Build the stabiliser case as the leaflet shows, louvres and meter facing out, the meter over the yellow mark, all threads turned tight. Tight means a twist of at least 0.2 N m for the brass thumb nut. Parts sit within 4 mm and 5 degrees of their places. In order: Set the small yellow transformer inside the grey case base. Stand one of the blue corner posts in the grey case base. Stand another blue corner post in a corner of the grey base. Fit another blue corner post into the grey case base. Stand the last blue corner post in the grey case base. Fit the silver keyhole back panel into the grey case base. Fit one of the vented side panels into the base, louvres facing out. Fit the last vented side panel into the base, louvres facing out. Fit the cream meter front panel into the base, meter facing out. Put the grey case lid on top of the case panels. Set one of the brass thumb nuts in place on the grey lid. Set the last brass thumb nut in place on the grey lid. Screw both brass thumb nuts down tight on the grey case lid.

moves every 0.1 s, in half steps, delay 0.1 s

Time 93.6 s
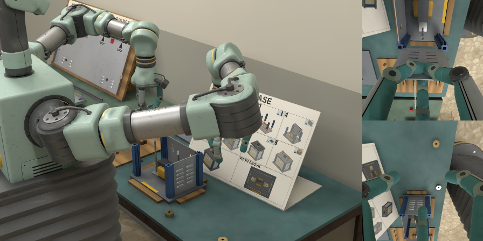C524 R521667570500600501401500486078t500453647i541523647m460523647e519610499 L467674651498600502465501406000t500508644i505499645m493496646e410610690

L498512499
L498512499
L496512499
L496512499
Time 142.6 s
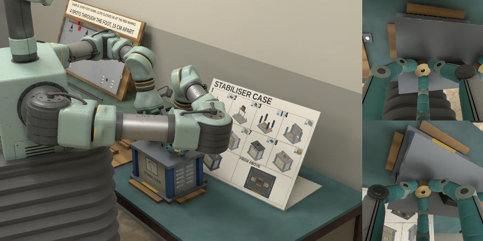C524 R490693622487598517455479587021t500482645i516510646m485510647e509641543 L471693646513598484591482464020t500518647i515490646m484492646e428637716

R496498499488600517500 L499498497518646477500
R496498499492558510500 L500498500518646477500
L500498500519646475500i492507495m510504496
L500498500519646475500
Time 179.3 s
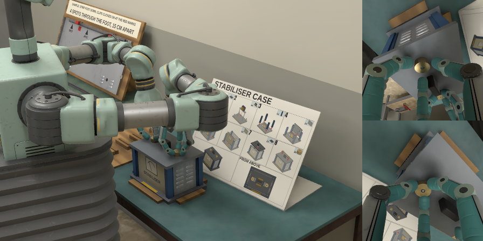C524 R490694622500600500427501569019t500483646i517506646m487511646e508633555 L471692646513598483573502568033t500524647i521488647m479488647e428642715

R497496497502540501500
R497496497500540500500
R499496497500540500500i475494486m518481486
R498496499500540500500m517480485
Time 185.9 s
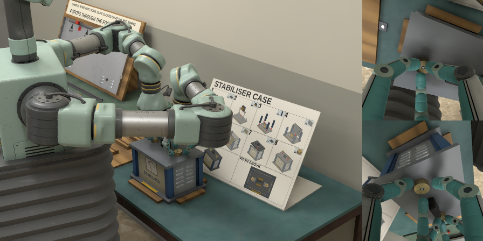C524 R489692622488598516405484528033t500475646i521512647m479513646e509637543 L471692646500600500600500492012t500513644i514496645m490491645e440629708

L499500497500524500500
L499500497500518500500
hold
hold
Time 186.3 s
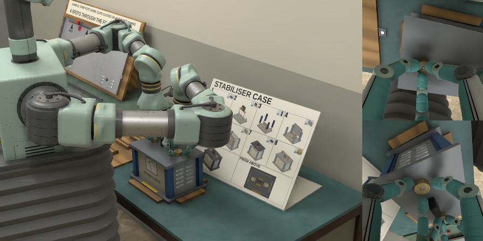C524 R489692622488598516405484528033t500475646i521512647m479513646e509637543 L471692646500600499598500479012t500513644i512495645m488492645e439628708

hold
hold
L499500496503508499500
L499500496503514499500
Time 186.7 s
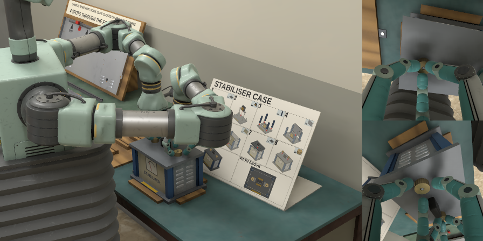C524 R489692622488598516405484528033t500475646i521512647m479513646e509637543 L471692646500600499597500478012t500514644i512494645m487493645e439628708

L499500496503518499500
L499500496500520500500
L499500496500520500500
L499500496500520500500
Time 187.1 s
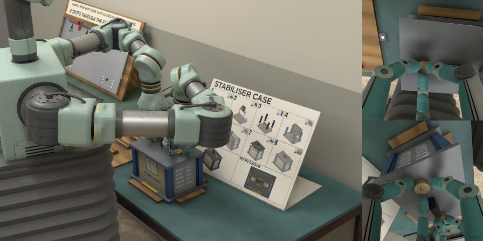C524 R489692622488598516405484528033t500475646i521512647m479513646e509637543 L471692646500600500595500469012t500513644i512493645m487493645e440627708

L499500496500520500500
L497502495500518500500
L497502497500514500500
hold
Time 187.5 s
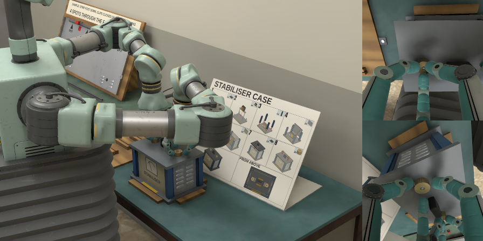C524 R489692622488598516405484528033t500475646i521512647m479513646e509637543 L471692646500600500591500459012t500513644i511492645m486494645e440626708

hold
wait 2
L497504495t500489494i484511488m519508488
L497506495502490501500t500498498i494505495m509503495
L497506495500454500500t500508502i506498501m497496501
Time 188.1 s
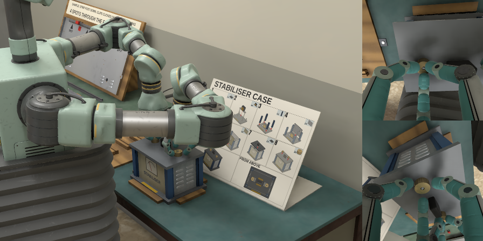C524 R490692622488598516405484528033t500475646i521512647m479513646e509637543 L471692646500600500590499457011t500513644i510492645m486495645e440626708

L499506496500414500500t500511503i511496502m493493502
L499504496500380500500t500513504i511494503m491493503
L501504498500362500500t500514504i510494502m492494502
L500502500500356500500t500508502i504498501m497498501
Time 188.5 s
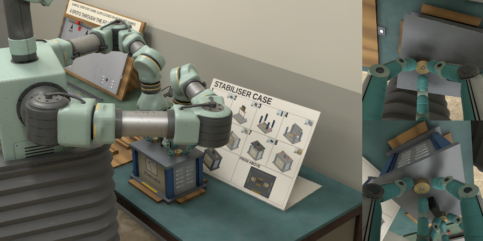C524 R489692622488598516405484528033t500475646i521512647m479513646e509637543 L471693645500600500600500491026t500520645i519489646m481489646e440629708

L498498499498364499500t500501500i501500500
L496498499500400500500t500497500i498501500
L496498499
L498498499
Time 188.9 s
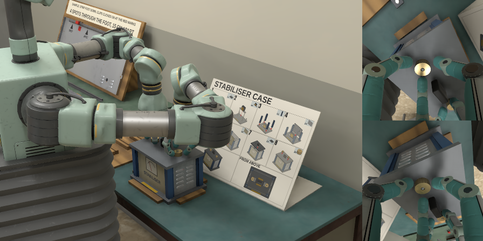C524 R490692622488598516405483528033t500475646i521512647m479513646e509637543 L471693645500600500580500561036t500527647i522487647m478487647e440636708

L500498500501494498500
hold
hold
L496498499500500500500
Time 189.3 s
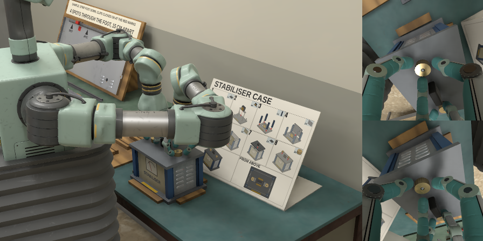C524 R490692622488598516405484528033t500475646i521512647m479513646e509637543 L471693646500600500573500568033t500525647i521488647m478487647e439637708

hold
hold
L499498497
hold
L498500499
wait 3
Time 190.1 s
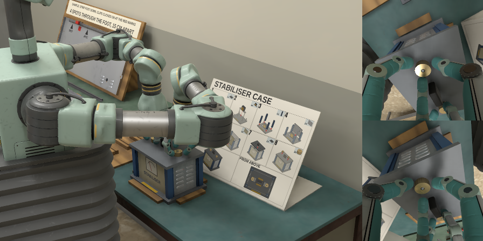C524 R490692622488598516405483528033t500475646i521512647m479513646e509637543 L471694646500600500573500568033t500525647i521488647m478487647e439637708

L499496497t500494500i496502500m505503500
Li495503500
L501494496t500494500i495503500m505503500
Lt500494499i495503499m506504499
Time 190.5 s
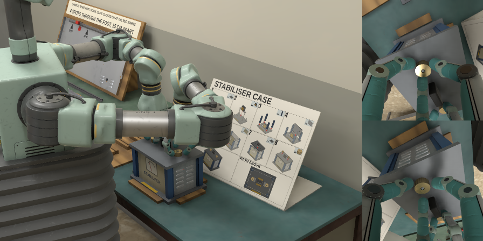C524 R490692622488598516405484528033t500475646i521512647m479513646e509637543 L471693646500600500573500568025t500520647i518490647m482489647e439637708

Lt500499499i495503500m501501499
L499498497500504500500t500495498i495503498m506504497
L499498497500514500500t500488494i486508492m515509492
L499498497500524500500t500481491i479512486m523514486
L499496497500532500500t500485493i483509490m518511490
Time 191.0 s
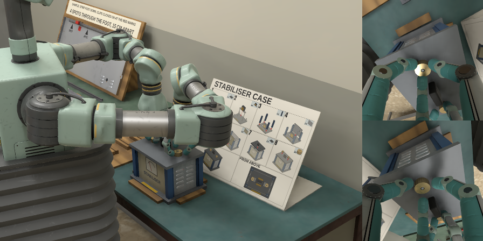C524 R489692622488598516405484528033t500475646i521512647m479513646e509637543 L471693646500600500575500567021t500518647i515491647m483490647e439636708

L499496497500536500500
L499496497502540501500i484510490
L499496497502540501500t500485493i484511490m519510489
L499496497500540500500
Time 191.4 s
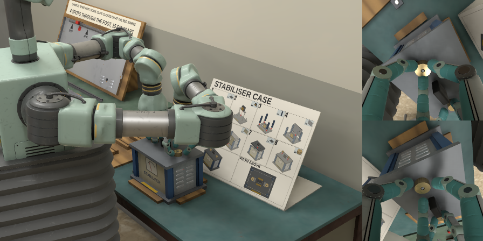C524 R490692622488598516405484528033t500475646i521512647m479513646e509637543 L471693646500600500586500552019t500517647i514490646m483492647e440635708

L499496497500540500500t500483492i483515488m523509487
L499496497500540500500t500481490i481517486m526509485
L497496497500538500500t500481490i481519485m527509485
L497496497500528500500i482520485m528508484
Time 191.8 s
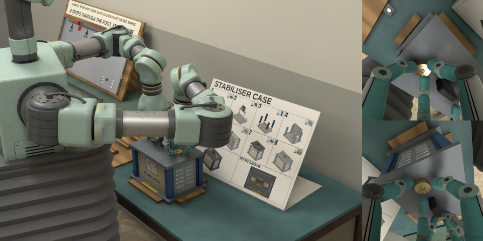C524 R490692622488598516405484528033t500475646i521512647m479513646e509637543 L471694646500600500595500532019t500517646i512488646m482494646e440633708

Li483521485m528507484
Li483522485m528506485
hold
Li483523485m529505485
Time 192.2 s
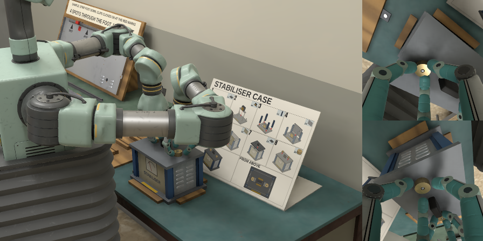C524 R490692622488598516405483528033t500475646i521512647m479513646e509637543 L471694646500600500598500520019t500517646i512488646m482494646e440632708

hold
L497494497500506500500i484523485m529504485
L497492497500512500500
L497490497500520500500i484524484m530504484
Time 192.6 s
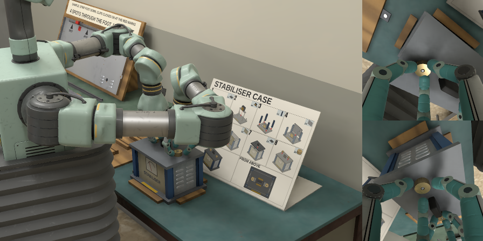C524 R490692622488598516405483528033t500475646i521512647m479513646e509637543 L471694646500600500598500520018t500517647i513489646m483494646e440632708

L499490497500524500500
L499492497500522500500
hold
L498502499t500486492i479508487m519513487
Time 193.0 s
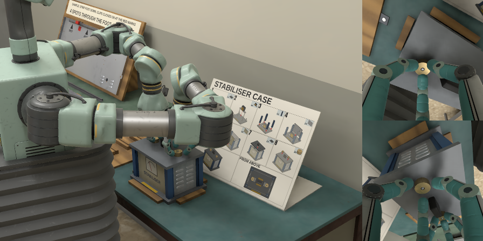C524 R490692622488598516405484528033t500475646i521512647m479513646e509637543 L471692645500600500600500510012t500512645i514496645m488491645e440630708

Li478509486m520513486
hold
hold
L498494499m520513486
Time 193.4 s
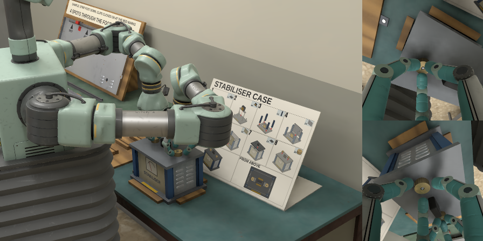C524 R490692622488598516405483528033t500475646i521512647m479513646e509637543 L471692645500600500600500507012t500513645i514496645m488492645e440630708

L499488497t500493495i486505491m513509491
L499482497t500506500i500497499m499500499
L499478497t500515502i510491501m488494501
Lt500517503i513490502m486493502
Lt500512502i512492502m488493502
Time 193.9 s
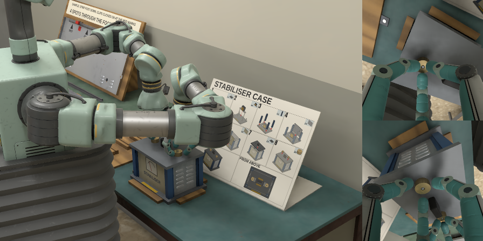C524 R490692622488598516405483528033t500475646i521512647m479513646e509637543 L471690645500600500600500506017t500518645i514493644m486492645e440629708

Lt500504500i506496501m495497501
hold
hold
hold
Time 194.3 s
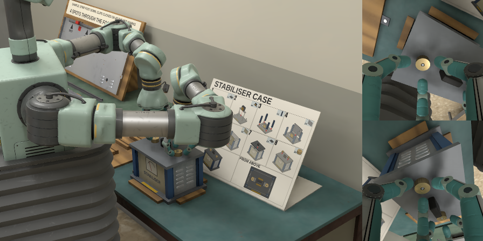C524 R490692622488598516405483528033t500475646i521512647m479513646e509637543 L471690645500600500600500506042t500529646i525486646m475485647e440628708

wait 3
L499512497t500501500
L499524497500492500500
L499524497500462500500
L499514497501426498500
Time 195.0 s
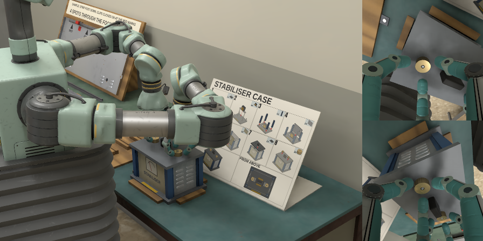C524 R490692622488598516405484528033t500475646i521512647m479513646e509637543 L471692645500600500600500508042t500529646i525485646m475485647e440629708

L499504497501396498500
L499500497501388498500
L498498499500416500500
L497498501500452500500
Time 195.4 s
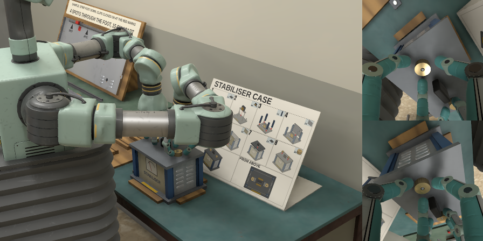C524 R490692622488598516405484528033t500475646i521512647m479513646e509637543 L471693645500600500582500558042t500530646i525485646m475485647e440635708

hold
hold
hold
hold
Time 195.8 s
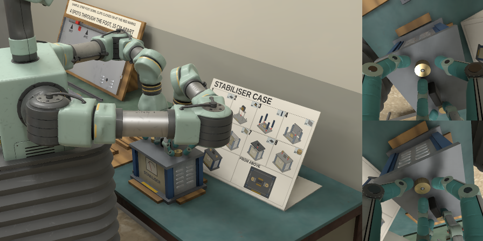C524 R490692622488598516405484528033t500475646i521512647m479513646e509637543 L471693646500600500573500568042t500530646i525485646m475485647e439636708

L499498497t500496500i496502500m505503500
hold
Lt500496500i496502500m505503500
L499498497t500496500i496502500m505503499
Lt500496500i496502500m505503499
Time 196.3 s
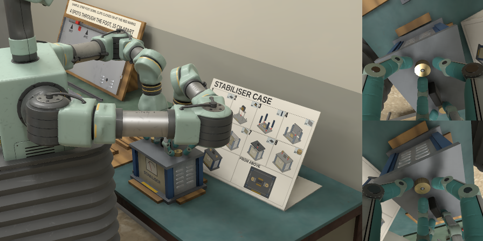C524 R490692622488598516405484528033t500475646i521512647m479513646e509637543 L471693646500600500573500568033t500525646i522487646m480488647e440636708

L499498497500504500500t500496500i496502500m505503500
L499498497500514500500t500496500i496502500
L499498497500524500500t500496500i496502500m499500500
L498498499500532500500t500496500i496503500
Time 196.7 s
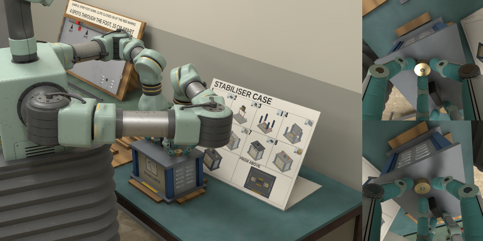C524 R490692622488598516405483528033t500475646i521512647m479513646e509637543 L471694645500600500576500565024t500520646i517490647m483491647e440636708

L498498499500538500500t500501500i500501500m502501499
L498498499500540500500t500494497i492506495m512506495
L499498497500540500500t500488494i484510490m520510490
L498498499502540501500t500492497i489507494m513507494
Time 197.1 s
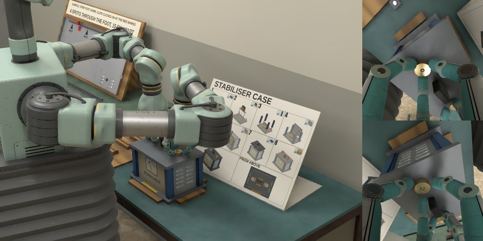C524 R490692622488598516405484528033t500475646i521512647m479513646e509637543 L471694645500600500587500548021t500519646i516490646m483492646e440635708

L498496499502538501500t500491496i488508494m515507493
L498496499500528500500t500489495i486509492m517508491
L498496499500516500500t500488494i484512490m520508489
Lt500486493i483514489m523508488
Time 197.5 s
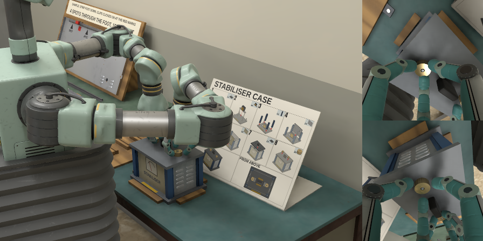C524 R490692622488598516405483528033t500475646i521512647m479513646e509637543 L471694645500600500595500531020t500518646i514489646m483494646e440633708

Lt500484492i481515487m525509485
Li481516486m527510484
Lm527509484
Lt500484492
L498496499500502500500
L498494499500508500500
L498492499500514500500
L498490499500518500500i482517487m527508485
